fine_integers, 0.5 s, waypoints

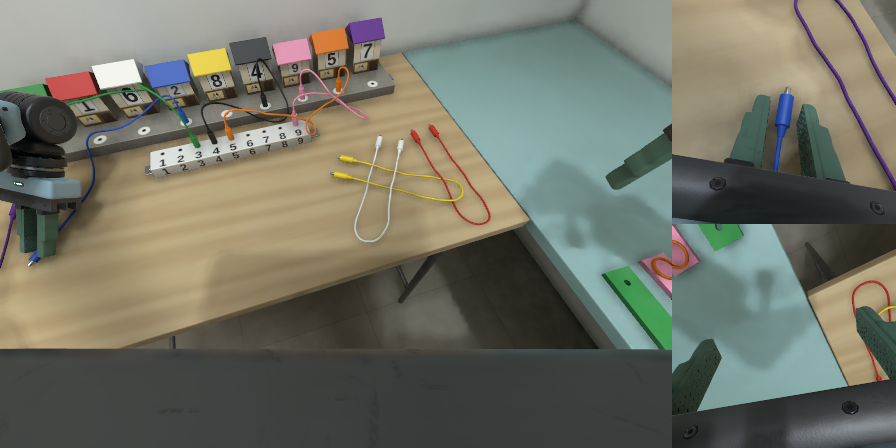R 428 -391 185, 8 1 -100, -7 100 1, 110. L 413 497 15, -75 18 -64, 24 97 0, 24. Base. Head 0 60. Camera 212 0 443, 50 0 -87, 0 -100 0
42752,-39111,18491,-1124,30624,133,11000,41257,49678,1534,-2683,-22483,-1266,2373,0,0,0,12,10516

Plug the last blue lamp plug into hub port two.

42781,-39085,18480,-1125,30631,129,11000,41280,49630,2139,-2688,-22512,-1259,0,15,0,0,-17,10507
